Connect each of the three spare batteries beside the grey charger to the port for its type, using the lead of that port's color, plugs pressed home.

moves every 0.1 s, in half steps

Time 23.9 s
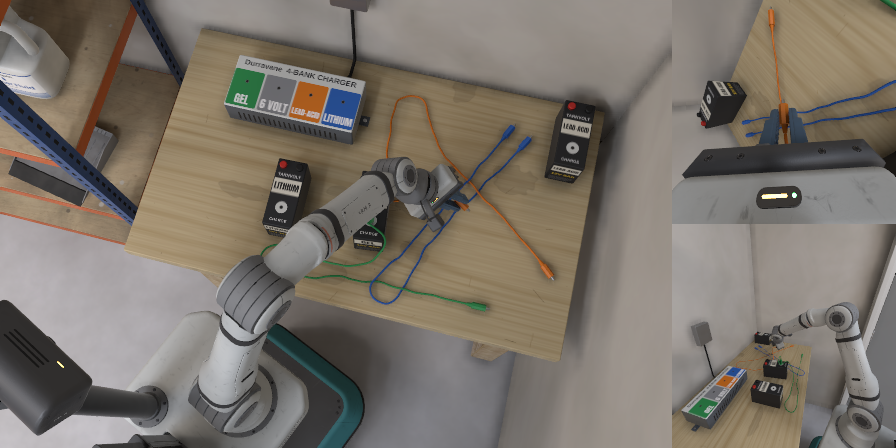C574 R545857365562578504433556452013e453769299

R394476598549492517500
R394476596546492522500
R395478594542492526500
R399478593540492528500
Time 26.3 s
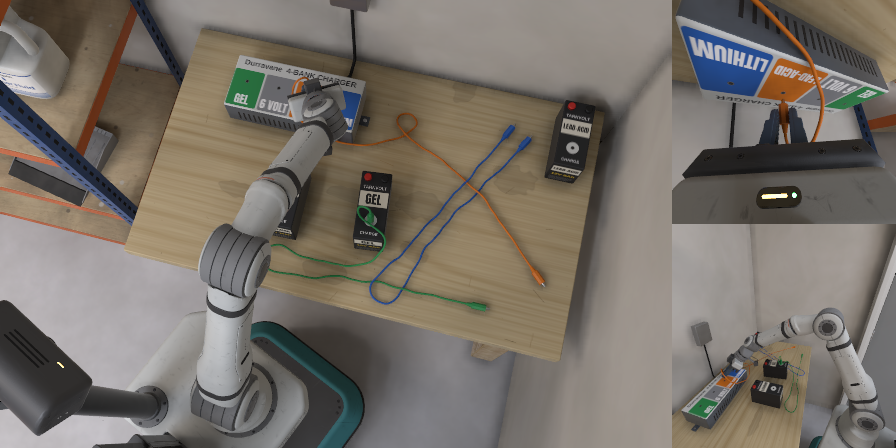C574 R464855432480571568404500472013e445774314

R498512502
R498512500
R500512500
R500512500
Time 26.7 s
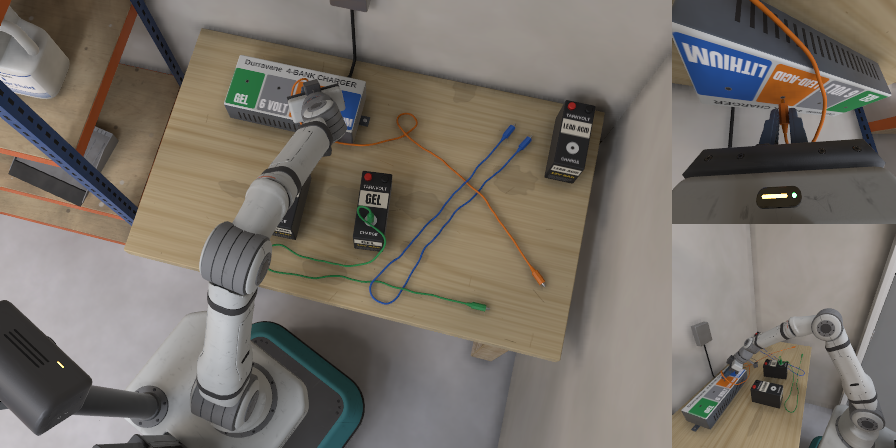C574 R464857432480571568404500472013e445775315

R500512500
R500512498
R500516498
R500518500
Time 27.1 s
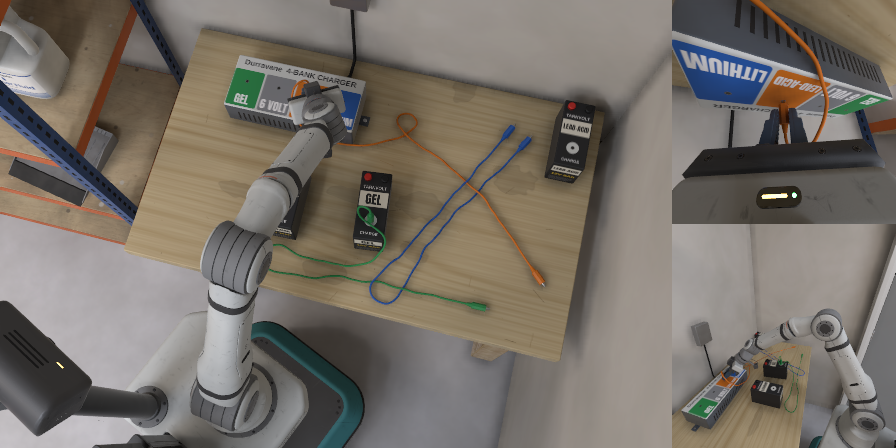C574 R464859432480570568404500472013e445775316

R500522500
R500526500
R500528500
R500528500
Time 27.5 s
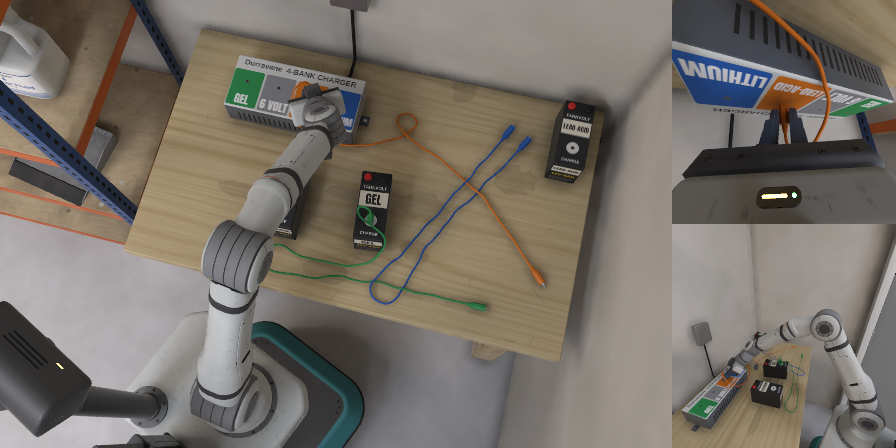C574 R464860432480569569404500472013e446775316

R500530500
R500534500
R500502502496500500500
hold
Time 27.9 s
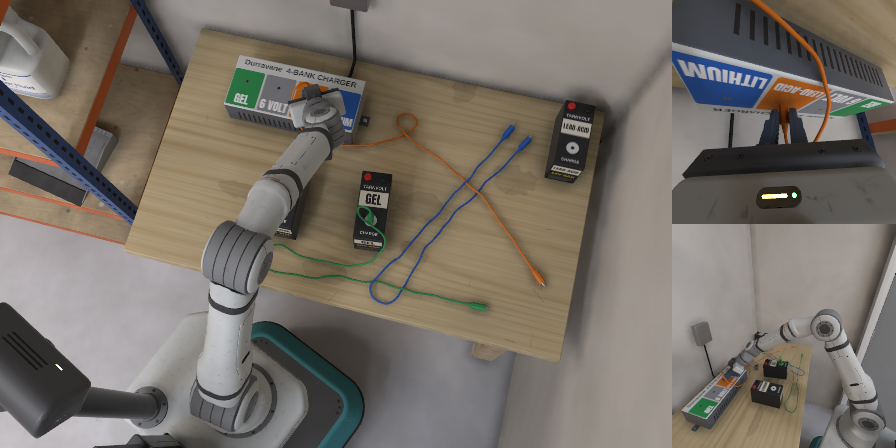C574 R464860432480569569404500472013e446775316

hold
hold
hold
hold
R500500500496500500500
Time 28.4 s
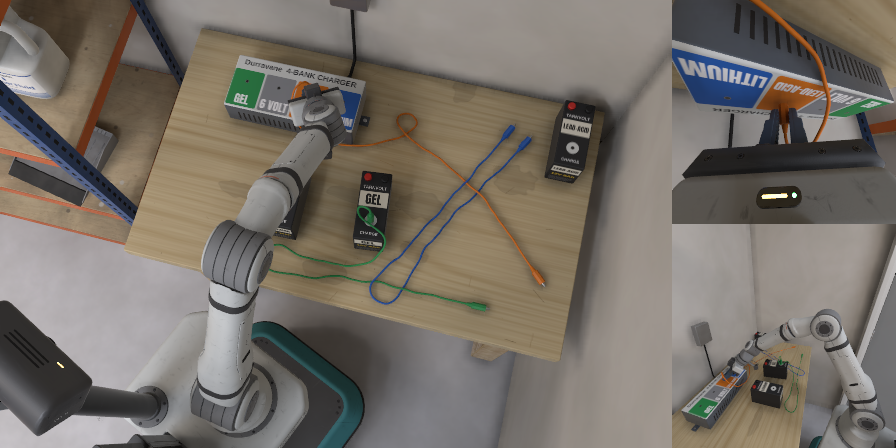C574 R464860432480570569404500472013e445775316

R500498500
R500496500
hold
hold
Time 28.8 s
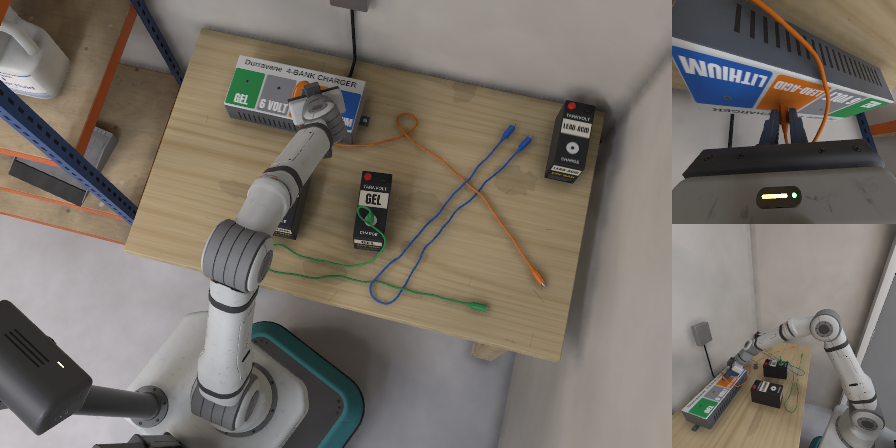C574 R464860432480571567404500472013e445775316

R500496500502500500511
hold
hold
hold
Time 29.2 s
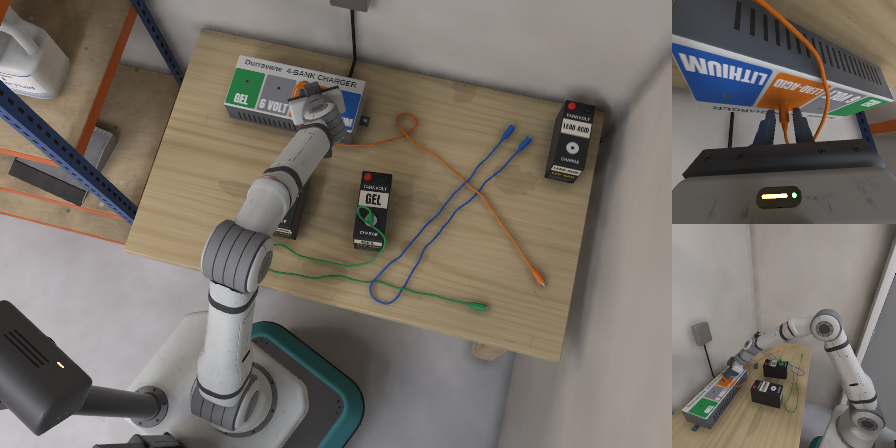C574 R464860432480571568404500472024e445775316

hold
hold
R510482479498500500509
R524462462498504504500
R543446452497520514500
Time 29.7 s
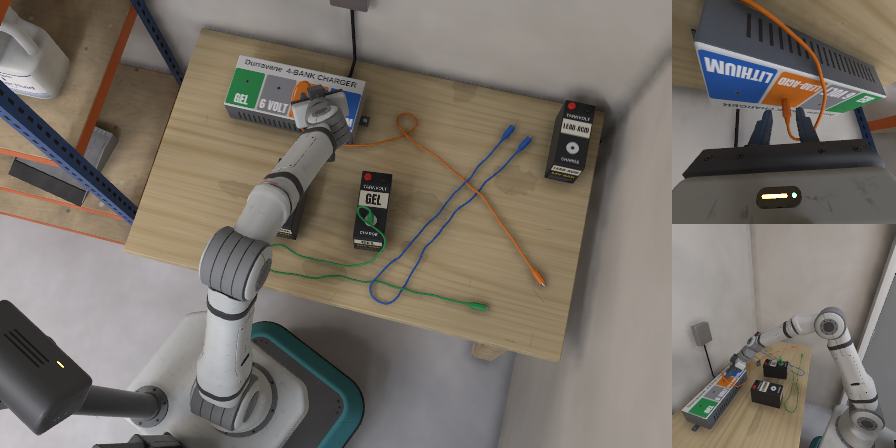C574 R467855427480571568404498474033e445773313

R556450457494538524500
R561462470491550531500
R562472478493554535500
R563482488494556538500
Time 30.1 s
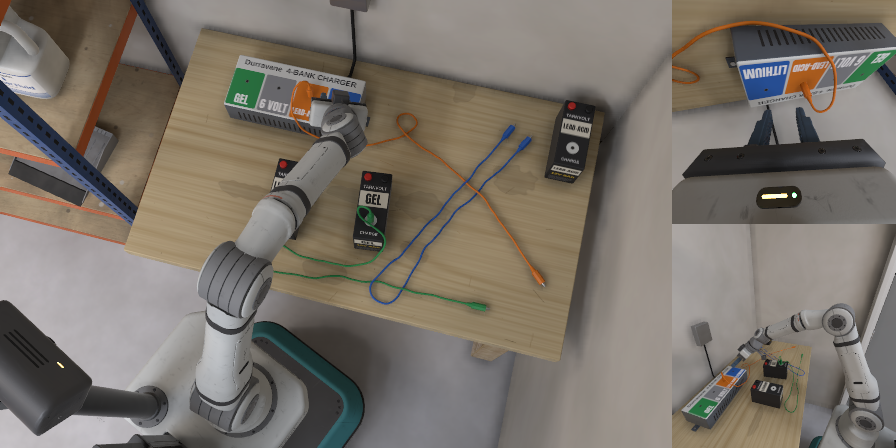C574 R479848421487571570403475507033e446770306

R567488490494556538500
R569490494494556538500
R567492494496556540500
R567494494498558538500
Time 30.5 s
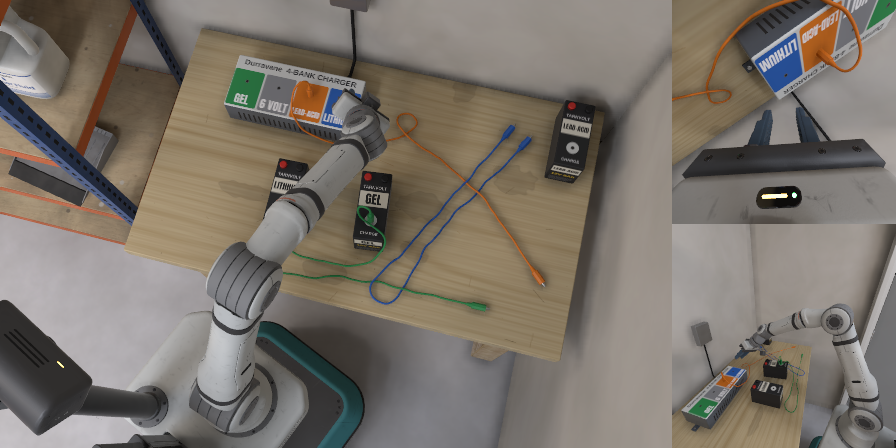C574 R493846420495571571424452543033e449771305

R567494494500558538500
R569496496500556538500
R569498496502556538500
R569500496502556538500
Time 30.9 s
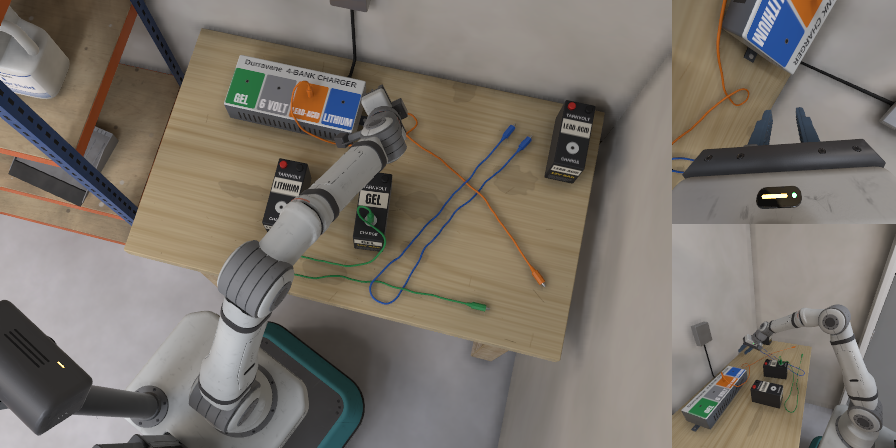C574 R506845419504570571461435565033e453772306

R567498494504556539500
R569500494505556537500
R569502494507556537500
R567502494507556537500
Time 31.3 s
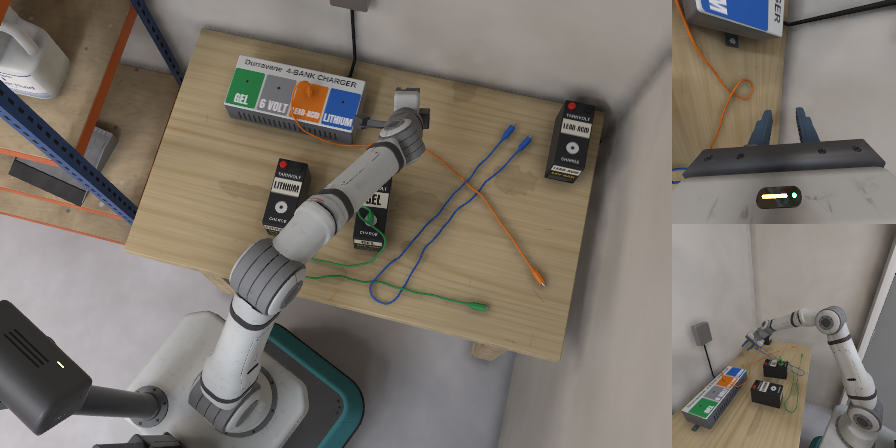C574 R520845418512570571506428570033e458775308

R567504494509556537500
R567506494511556537500
R567506494511556537500
R567508494513554535500
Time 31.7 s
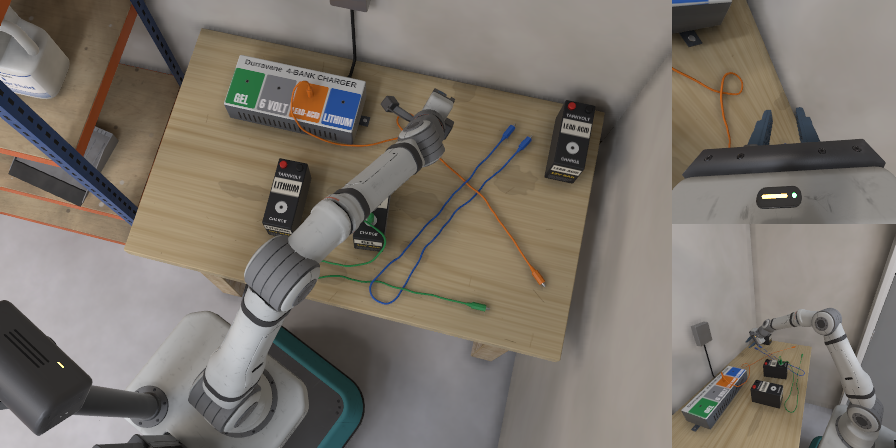C574 R534846417520569569549432554033e463778310

R565508494513554535500
R565512494515554536500
R565514494515554536500
R563516494515554534500
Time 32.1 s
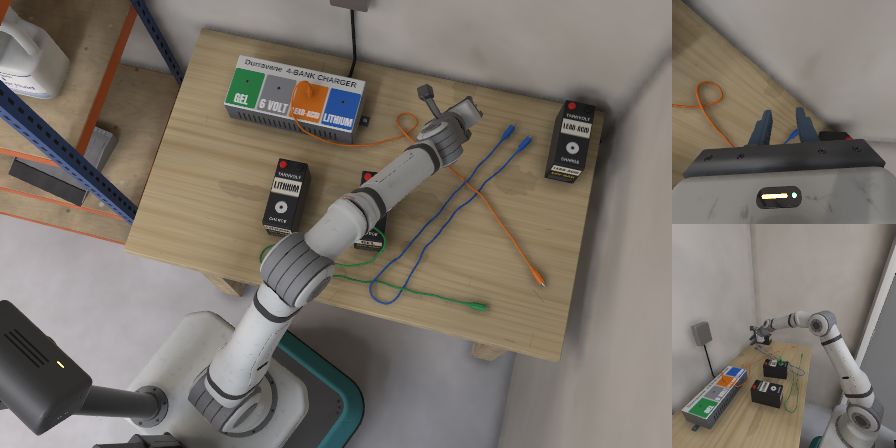C574 R547849416528569567579444524033e469782312

R563516494517554534500
R561520494517554532500
R559524494519554532500
R559526494519554532500
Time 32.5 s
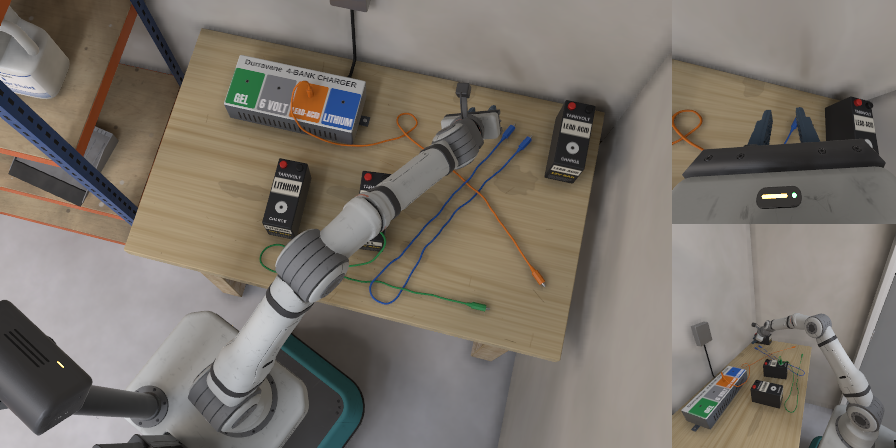C574 R558853415535568564592461491033e474787315

R557528493521552532500
R555532495521552530500
R551534495521552528500
R543536494520546526500
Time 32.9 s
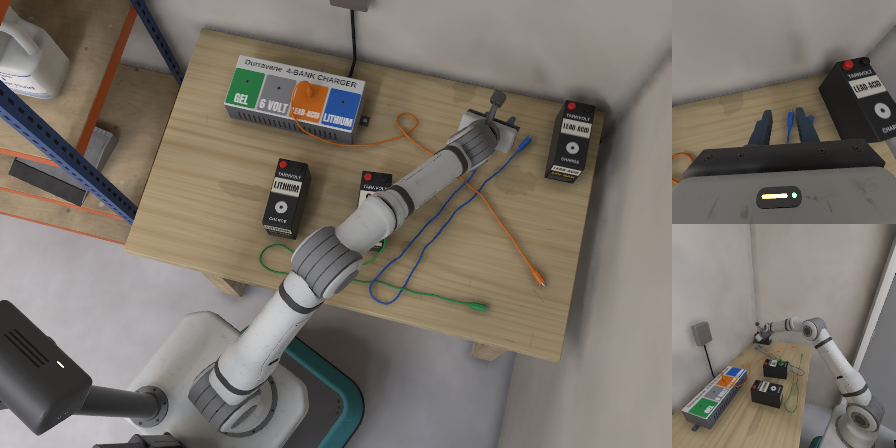C574 R570860414543568559586488451033e480793318

R537538495518540522500
R528540497513526513500
R518542498507514507500
R508528497
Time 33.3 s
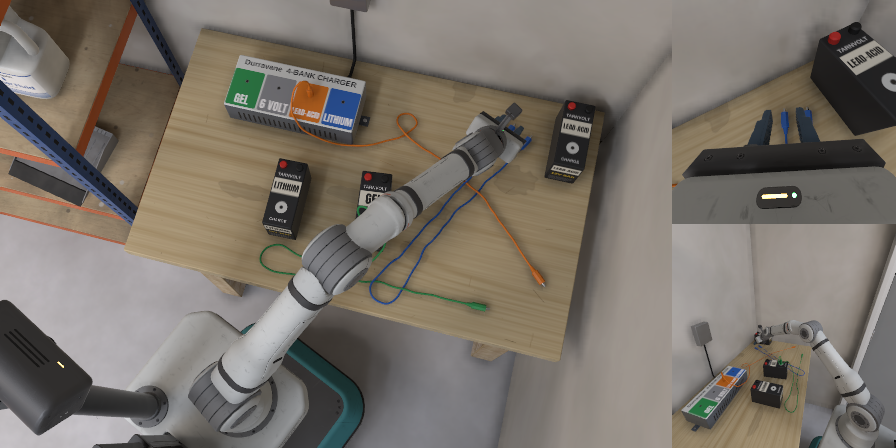C574 R575868414546568557578500437033e483798320

hold
R500498500
R500498500
hold
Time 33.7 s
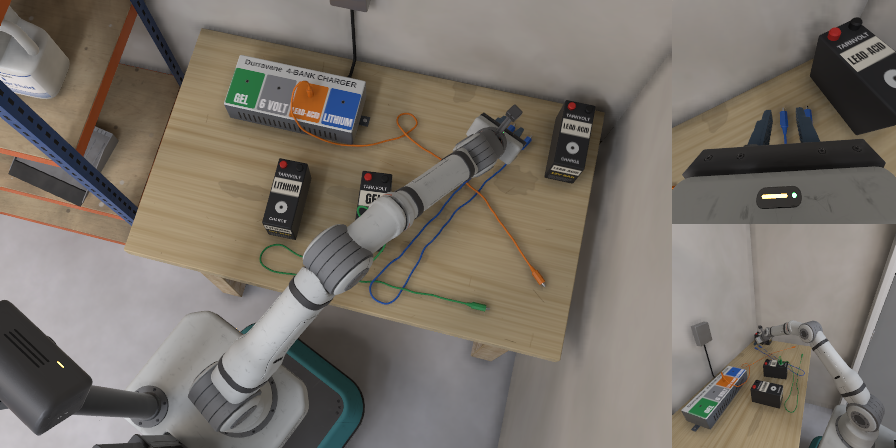C574 R575869413546568557578500437033e484799320

R500508502
R503522506
R505536511
R505542509
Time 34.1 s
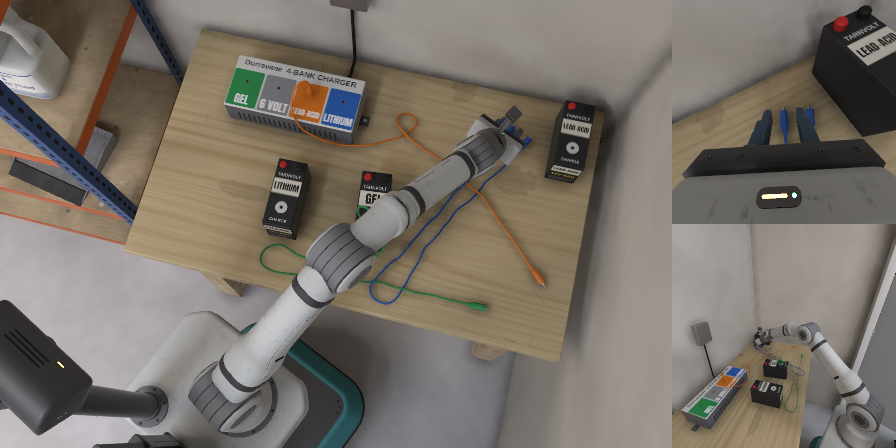C574 R576874415546568557578500437033e485801321

R503536506
R502528502500498500500
R500518502
hold
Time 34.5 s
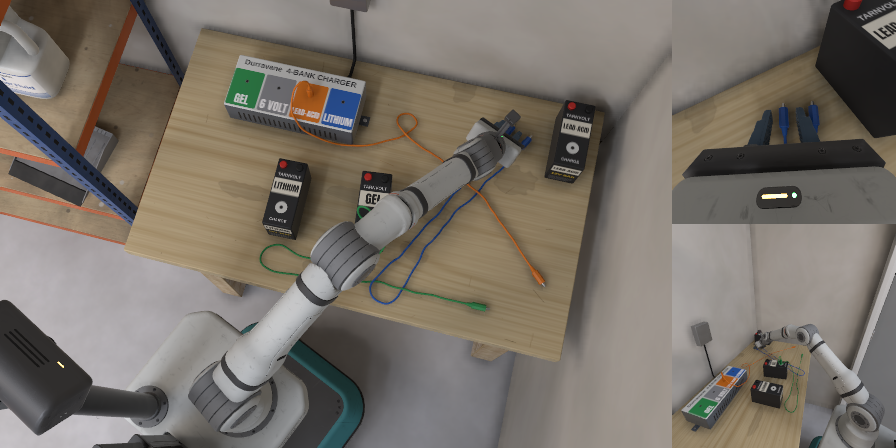C574 R576879416546568558578500438033e487804323

hold
hold
R498500498
R498502498
R498506498
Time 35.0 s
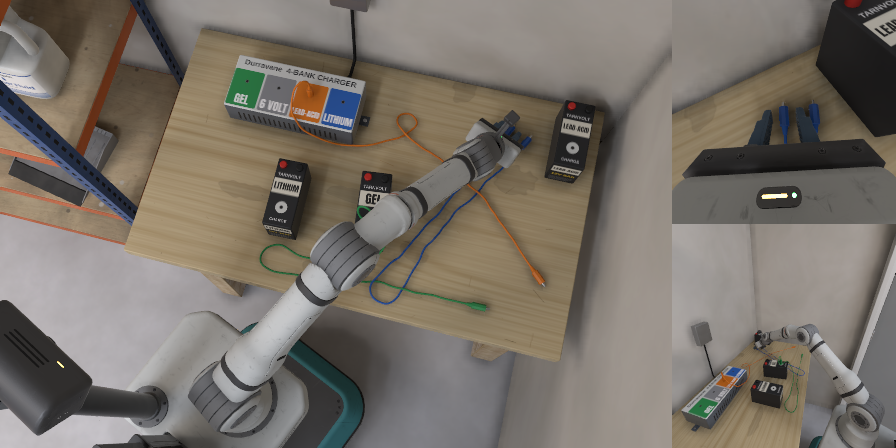C574 R576879415546568558578500438033e487804323

R498510498
R500512498
R500512498
R500512500
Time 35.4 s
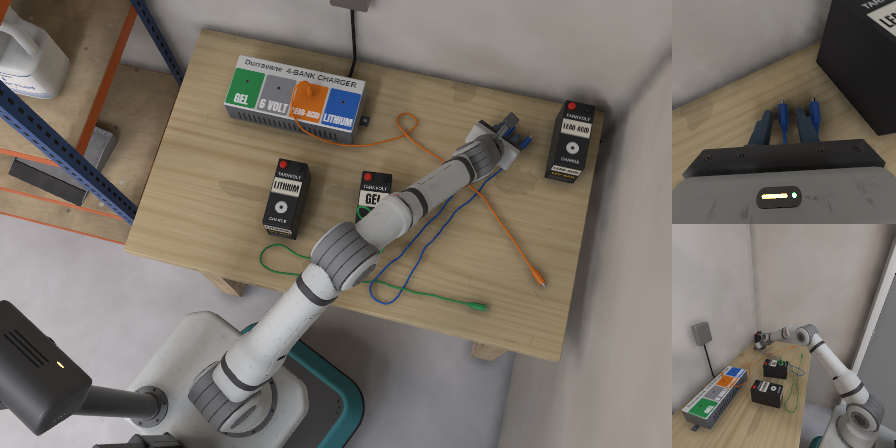C574 R576881415546567558578500438033e487805323

R500500500
hold
hold
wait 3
R500500500500500500467
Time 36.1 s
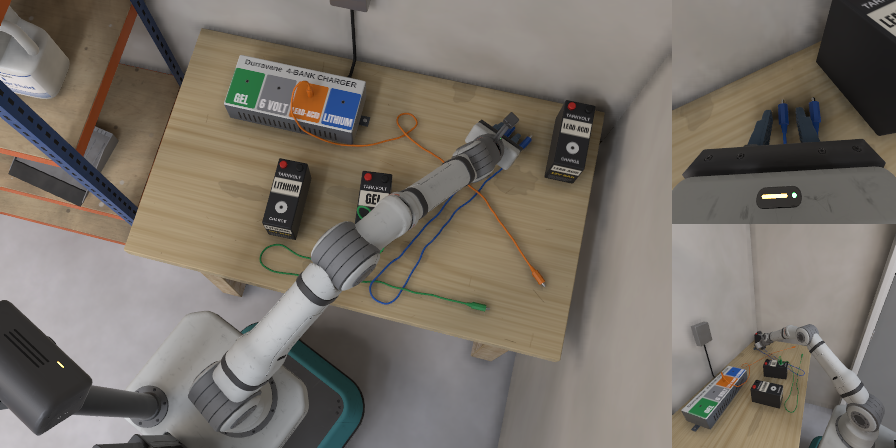C574 R576881415546568558578500438033e487805323

hold
hold
hold
hold
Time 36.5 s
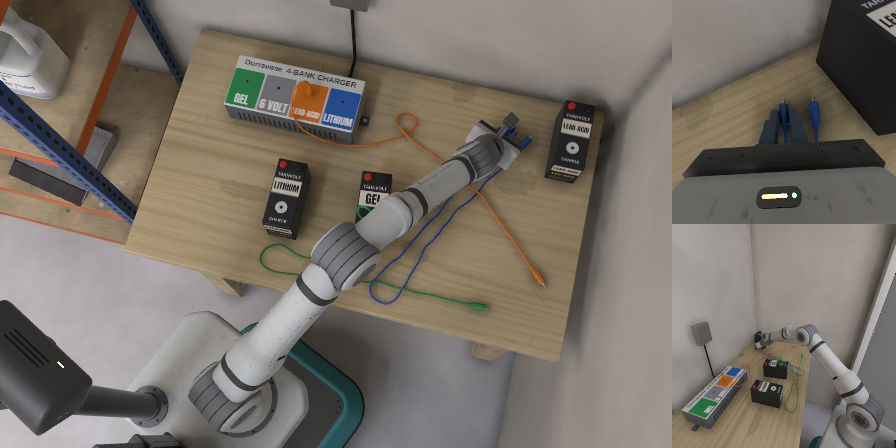C574 R576881415546568558578500438014e487805323

hold
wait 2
R494472497498498498500
R486442495493494493500
R469414489484482482500
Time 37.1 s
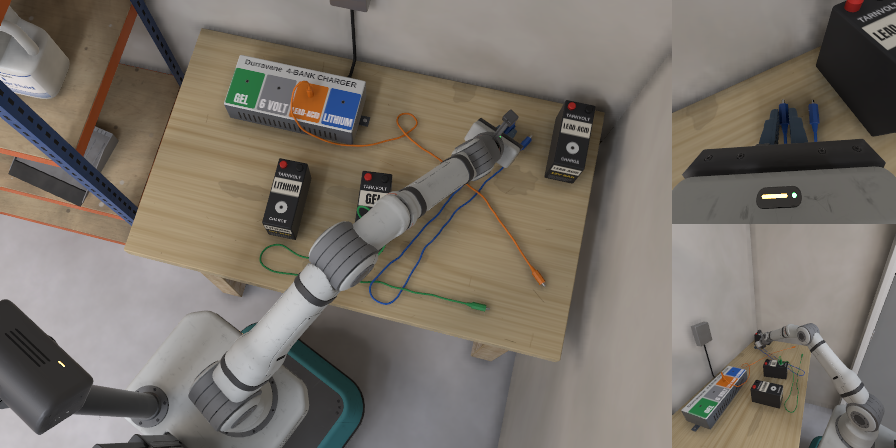C574 R575876415546568557579497439013e485802322

R452414481474468473500
R434420474469460467500
R423428469465458465500
R413440466465458465500
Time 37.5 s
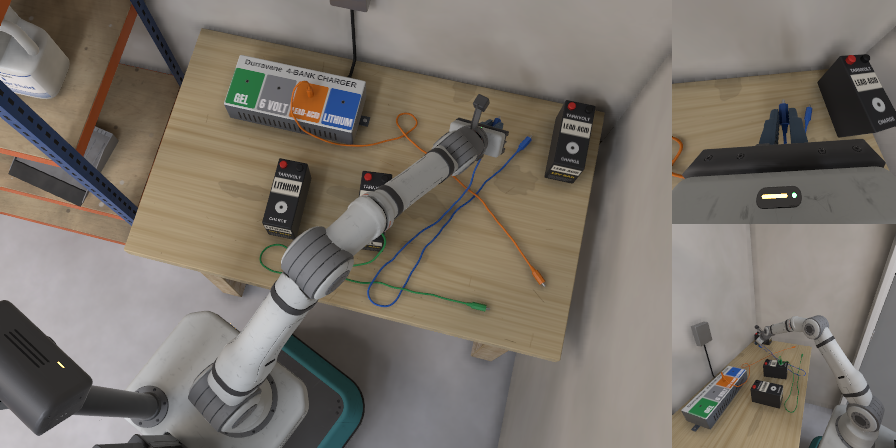C574 R565862411547568555587473459013e474787316

R409448463463458464500
R405456463463456464500
R403460463463456466500
R401468462465456469500
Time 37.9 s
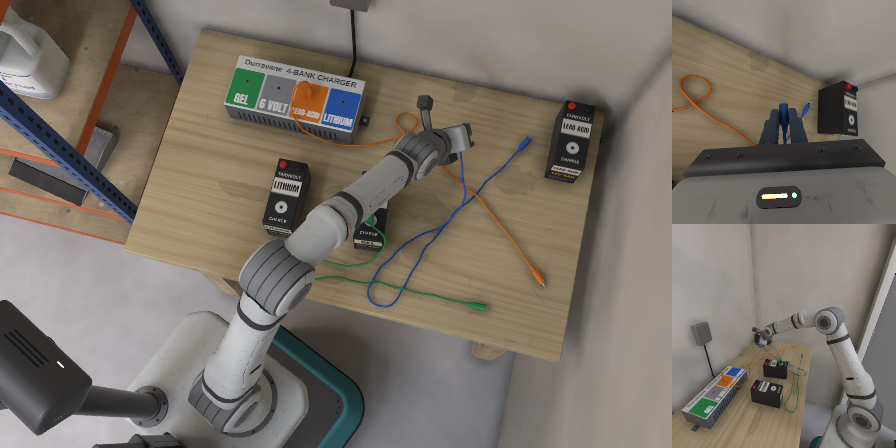C574 R544851402550569552581442500013e460775307

R401470462465458469500
R399474460463458468500
R399476460463458468500
R397480460463456468500
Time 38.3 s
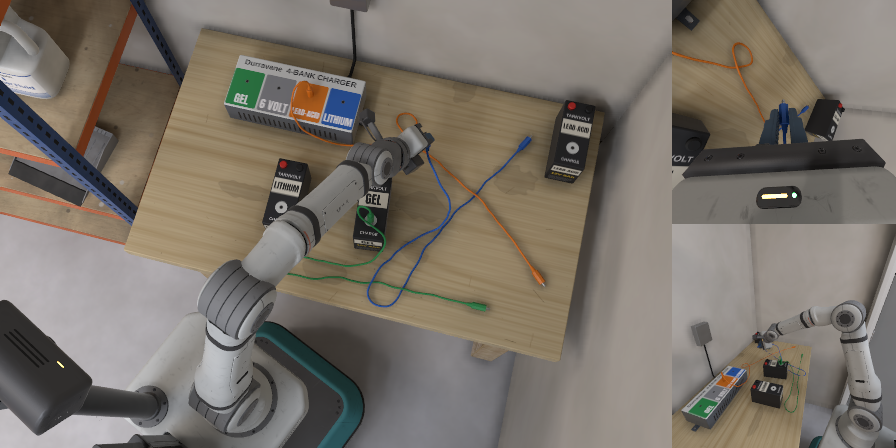C574 R524845394551571549561430537013e446766296

R397482460463456468500
R397484460463456470500
R397484460461456470500
R397486462461456470500
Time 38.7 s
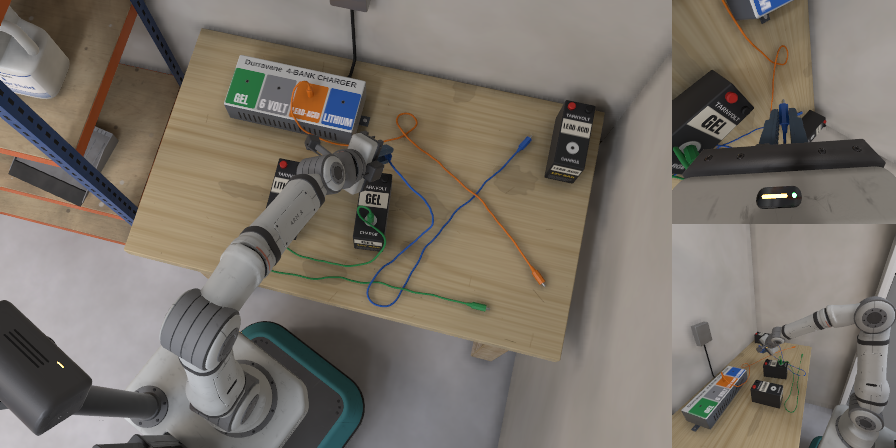C574 R504842386552571546529434569013e434762284

R397488462461456470500
R397492460462456472500
R395494460460454474500
R395496460460454474500
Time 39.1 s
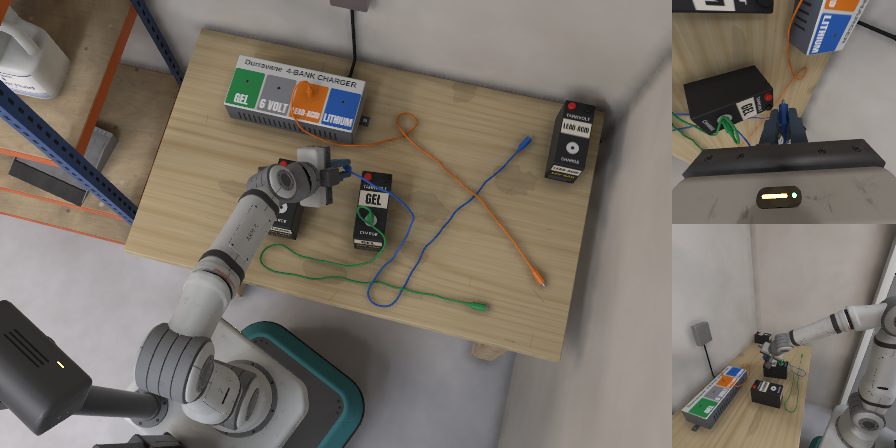C574 R485840379554572544496450586013e427760272

R395500460460454474500
R397506460460456474500
R399512460460456474500
R409524467464460476500
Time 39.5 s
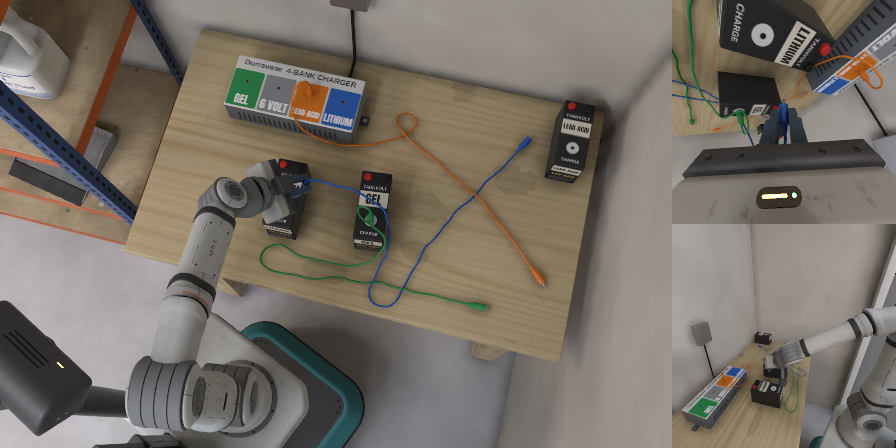C574 R462841370555573541457483589013e425760262

R422534471469466483500
R448542481481478490500
R471540489490490497500
R488528497
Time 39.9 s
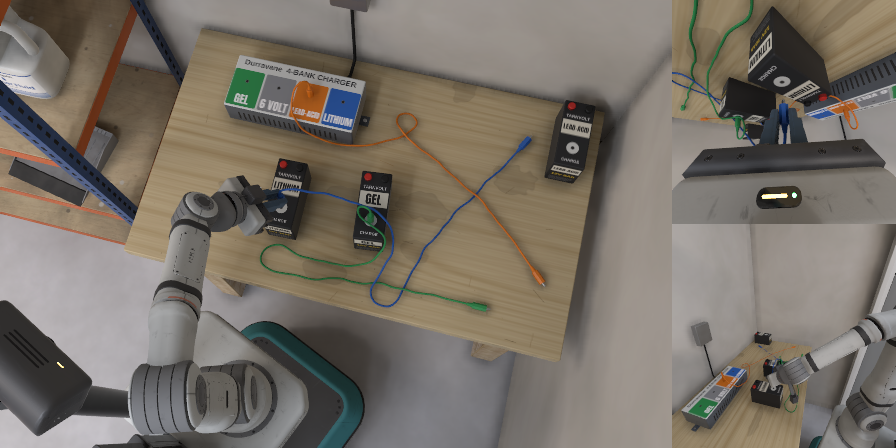C574 R451848365555574539442500582013e425760262

hold
R500502500500500500500
hold
hold
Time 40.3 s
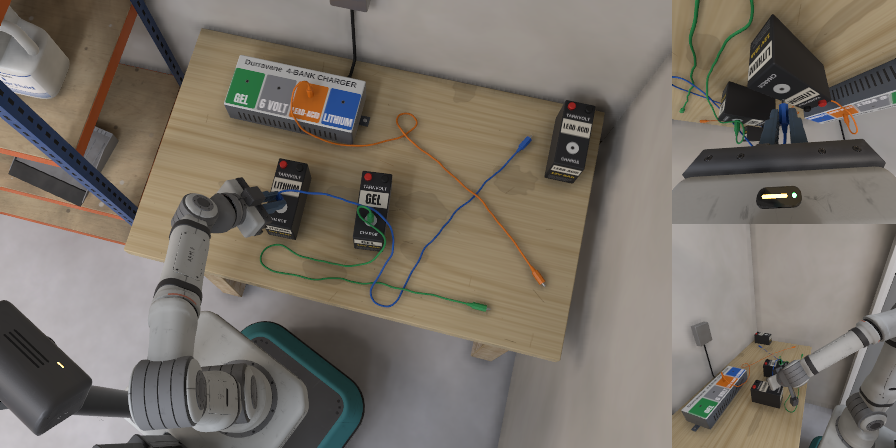C574 R450850365555574539442500581013e425760263

R498512498
R497522494
R496518496
R498506498
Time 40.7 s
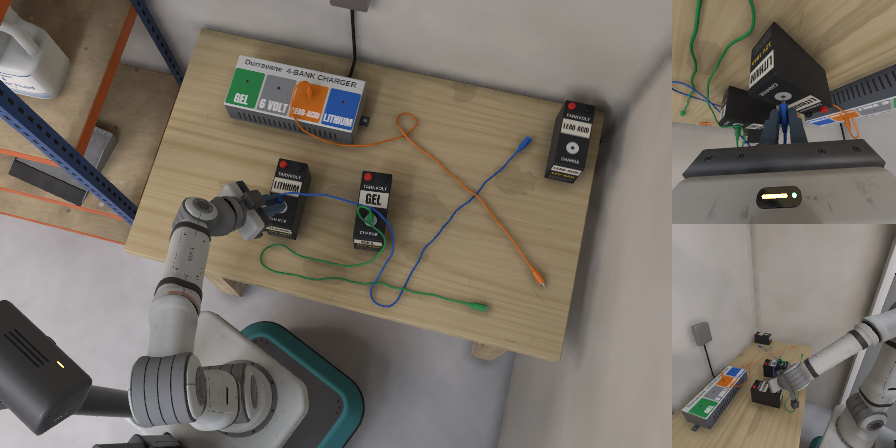C574 R450853364555574539442500582013e425760264

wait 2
R500500500
R498502500
R498506500
R498508500
R500510498
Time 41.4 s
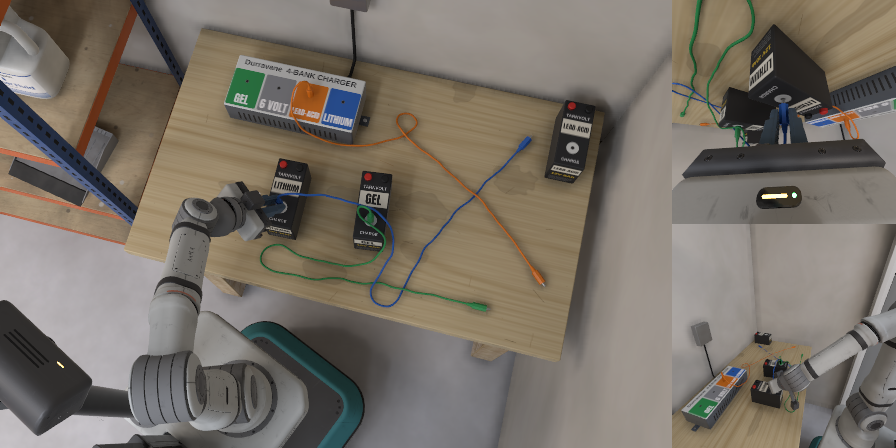C574 R449854364555574539442500582013e425760264

R500512498
R500514498
R500516500
R498516500
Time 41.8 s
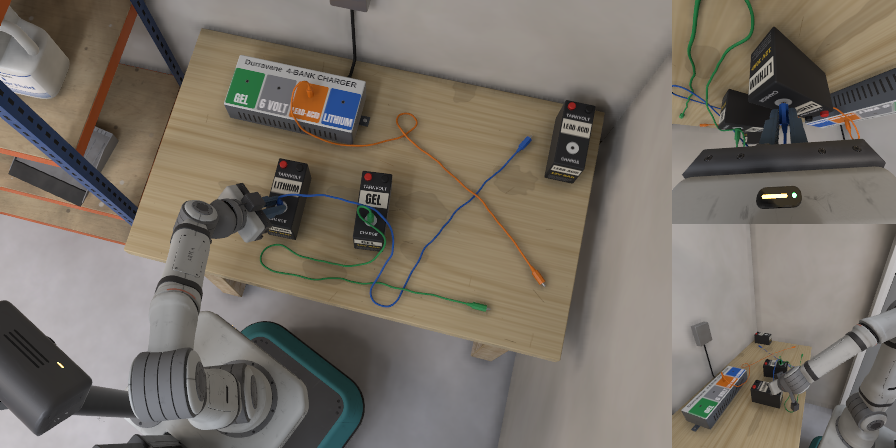C574 R450856364555573540442500582013e425760266

R498518500
R498520498
R498522498
R500526498
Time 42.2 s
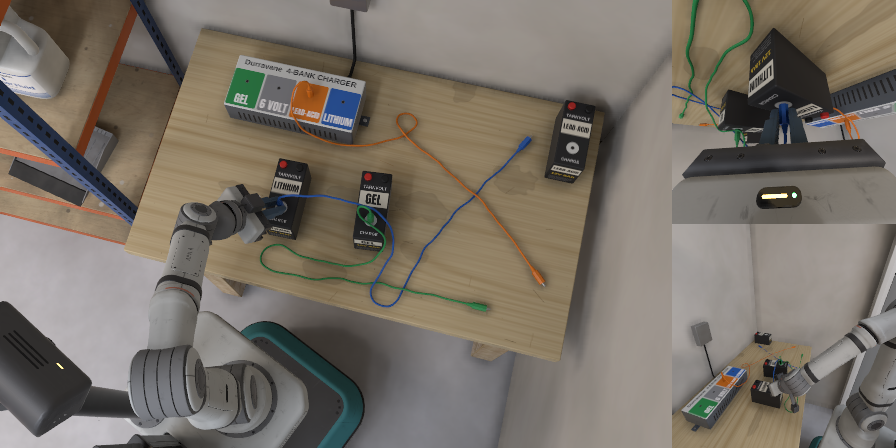C574 R450856364556572540442500581013e425760267

R500500500498500502500
hold
hold
hold
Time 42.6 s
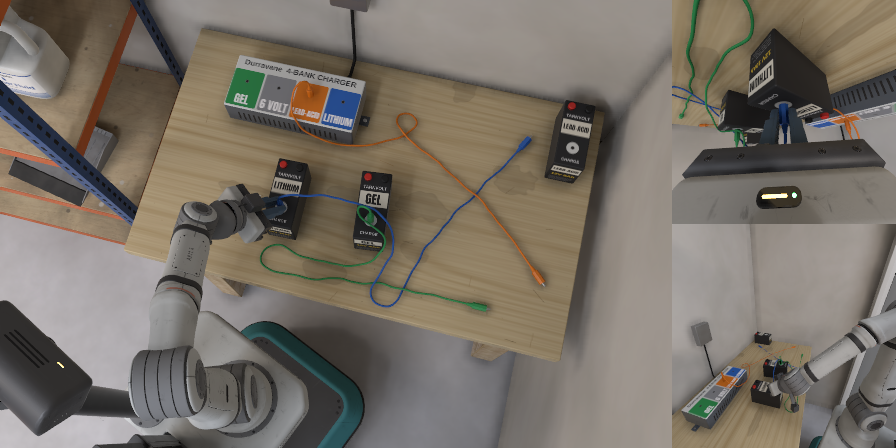C574 R450856364556573540442500581013e425760266

hold
hold
R500498500498500502500
hold
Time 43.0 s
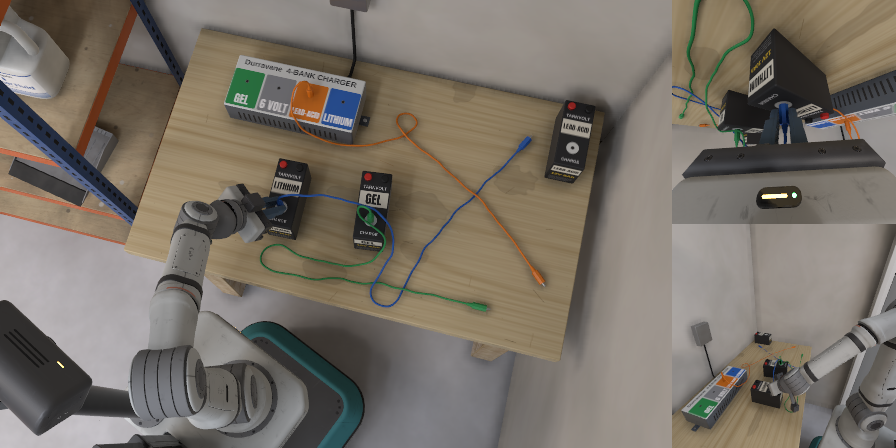C574 R450856364555574539442500581013e425760266

R500496498
hold
hold
R500500498
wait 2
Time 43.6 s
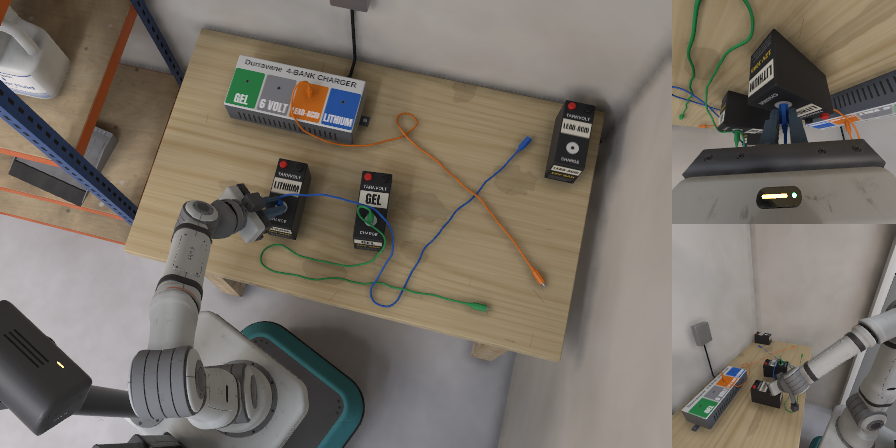C574 R450856364555574539442500581013e425760266

hold
R500500500500500500500
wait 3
R500500500500500500512
hold
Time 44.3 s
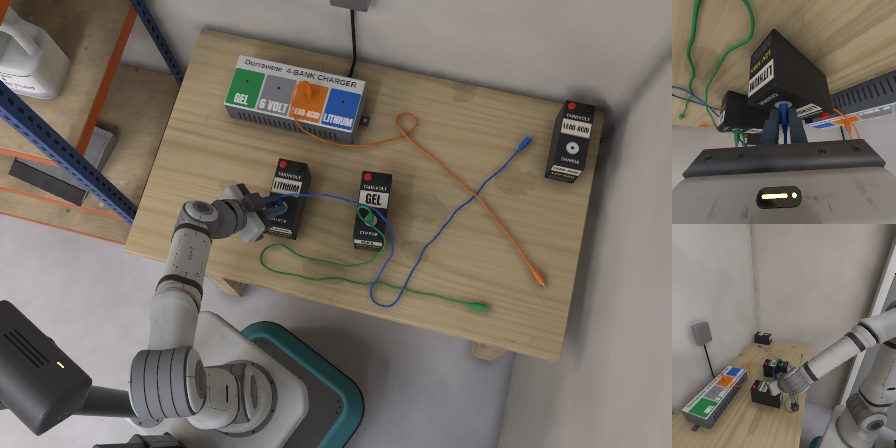C574 R450856364555574539442500581017e425760266

hold
hold
hold
hold
R485476489498502500509
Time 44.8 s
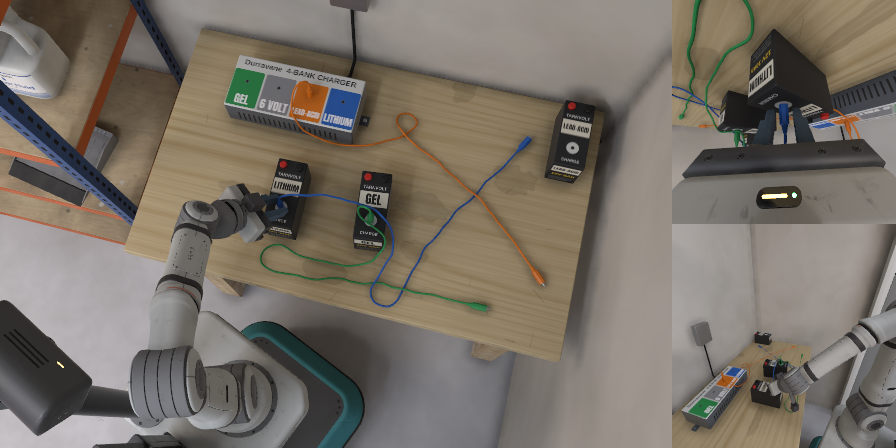C574 R450856364555574539442500581029e425760266

R470448477500504502500
R459418468509512507500
R467402469519522512500
R496396482526532519500
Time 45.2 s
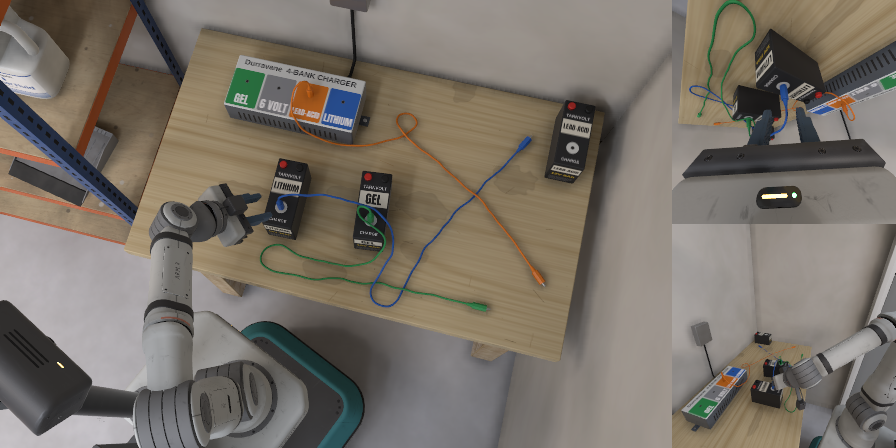C574 R443840358555574539451490587034e428761253

R533400495532540521500
R571426515534542523500
R596456527534542523500
R611482537534542523500
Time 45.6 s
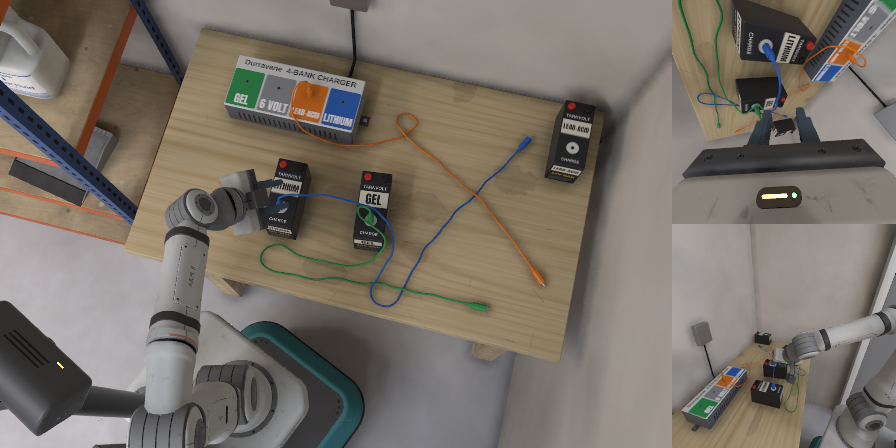C574 R457826361554574541481464591034e426762247

R615496539536542524500
R615506541536542524500
R615512539536542524500
R615520539534542525500
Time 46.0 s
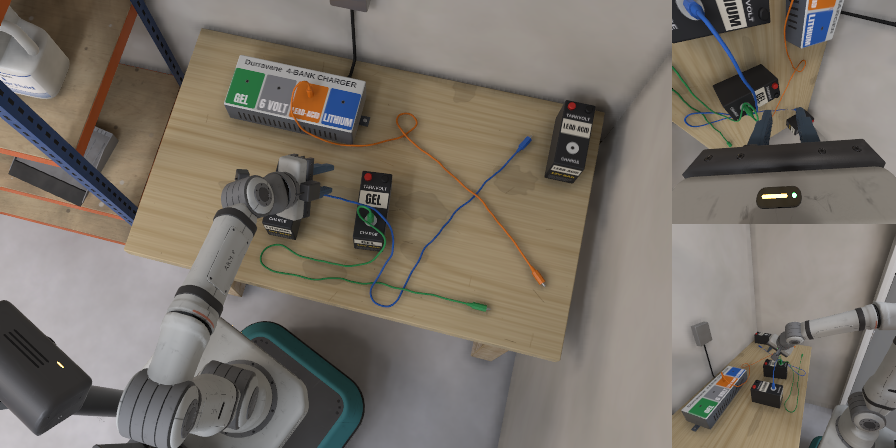C574 R480827369553573543514442580034e422760257

R615524539534542525500
R615528541534542525500
R613530541536542526500
R611534539536542526500
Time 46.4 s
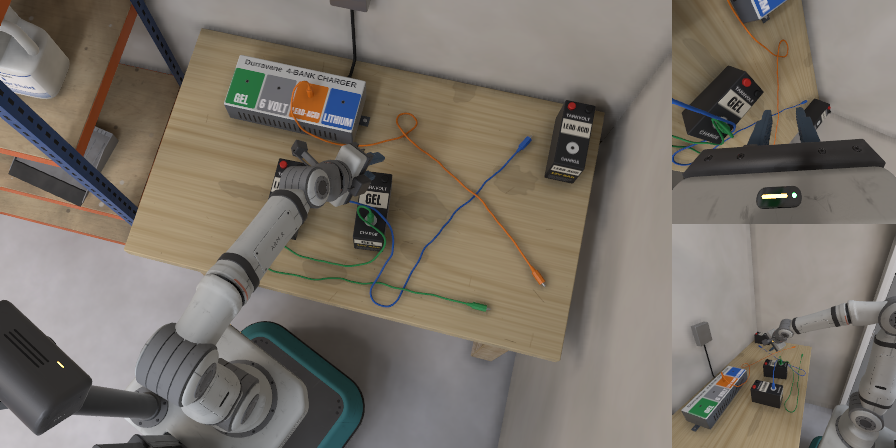C574 R503832377552572545547432556034e428760272

R611536539534540525500
R611538539534540527500
R611538539534542527500
R611540537534542527500
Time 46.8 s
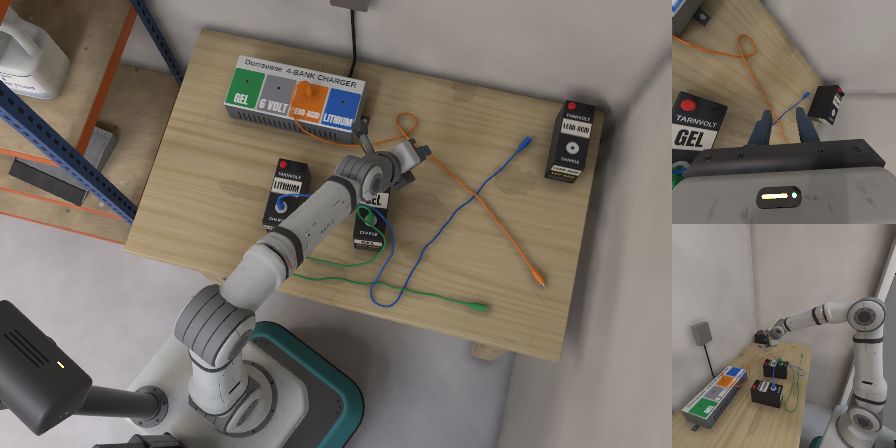C574 R525839385551572547571434523034e441763287

R609542538534540527500
R609544538534540527500
R607546538534542527500
R607548538533542529500
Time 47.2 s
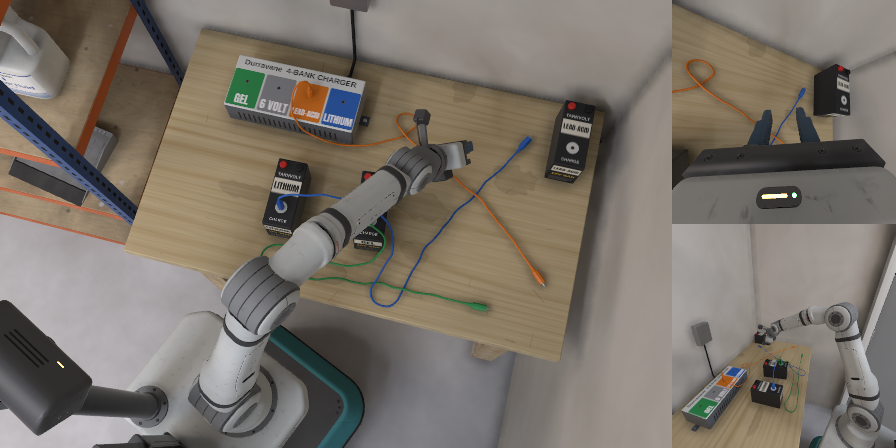C574 R546847393551571549585448488034e456770300

R607550538533540529500
R605554536531540529500
R603558536531540529500
R599562538533540529500
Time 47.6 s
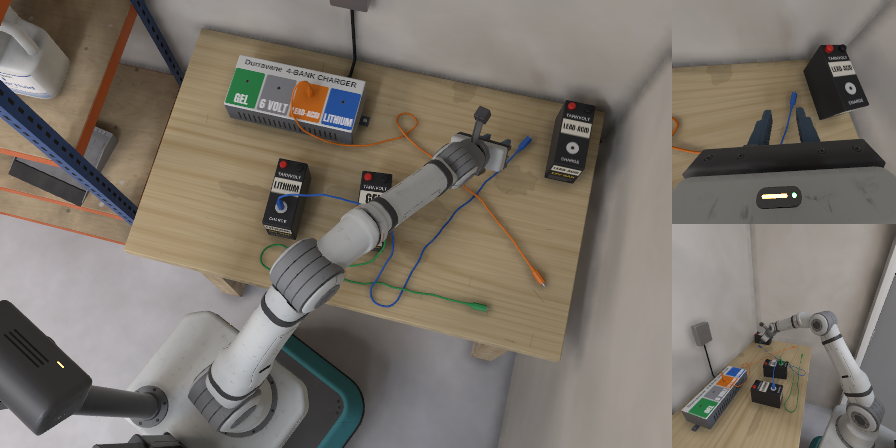C574 R568857400549571551585473455034e472783310

R595568535531540529500
R579572534528536527500
R562572528524528522500
R540562522515518513500
